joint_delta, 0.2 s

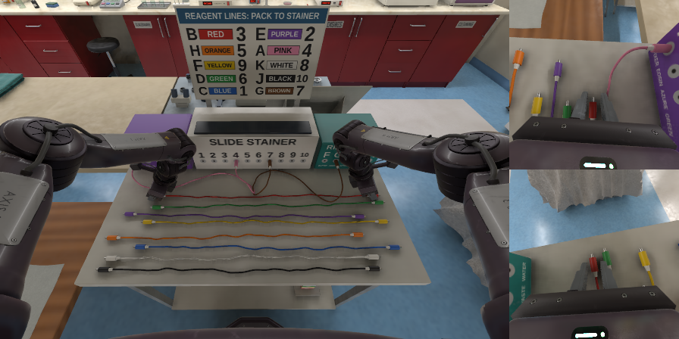R joints 82 26 -122 51 -78 -12 38, 557 -413 23, -7 -57 -82, -99 11 0, 24. L joints 86 21 -131 62 -74 -11 43, 558 357 16, 4 57 -82, 100 -6 0, 24. Torso joints 817. Base. Head 0 50. Camera 135 0 663, 64 0 -77, 0 -100 0

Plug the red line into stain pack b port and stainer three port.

R495496499492504501498500 L496484508497489500512500 B500500500 E501500
